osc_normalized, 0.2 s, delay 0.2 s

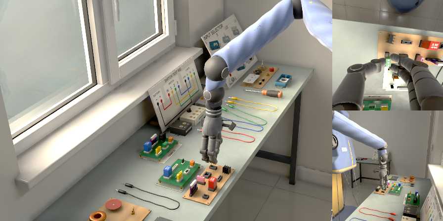R 673 -232 60, 0 8 -100, -2 100 8, 7, tips 0 -14 176, 15 15 178, -15 15 178. Camera 14 1255 1110, 44 -77 -46, -88 -47 -6

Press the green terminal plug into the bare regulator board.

[0.106, 0.115, 0.034, -0.012, -0.019, 0.561, 1.00, 0.000, 0.000, 0.000, 0.000, 0.000, 0.000, 0.000, 0.000, 0.000]
